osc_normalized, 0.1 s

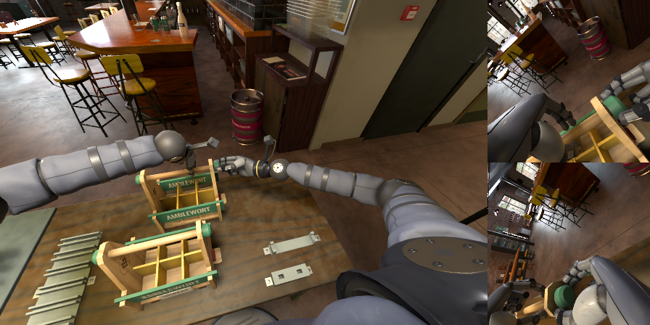R 579 -109 240, 13 99 0, 88 -12 -46, 43, tips 15 18 124, 24 76 126, 7 76 125, -10 40 66, -22 40 59. L 594 -17 247, 0 0 -100, -99 14 0, 24, tips 14 -25 124, 23 -64 126, 5 -64 126, -10 -42 56, -22 -41 51. Base. Camera 125 -30 721, 65 -26 -72, -37 -93 0

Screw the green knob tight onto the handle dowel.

[0.000, 0.000, 0.000, 0.000, 0.000, 0.000, 0.11, 0.000, 0.000, 0.000, 0.000, 0.000, 0.000, 0.000, 0.000, 0.000, 0.000, 0.000, 0.000, 0.000, 0.000, 0.000, 0.000, 0.000, 0.000, 0.000, 0.000, 0.000, 0.47, 0.003, -0.013, 0.000, 0.004, 0.005, -0.006, 0.000, 0.000, 0.000, 0.000, 0.003, 0.009, 0.002, 0.002, 0.011, 0.000, 0.000, 0.000]
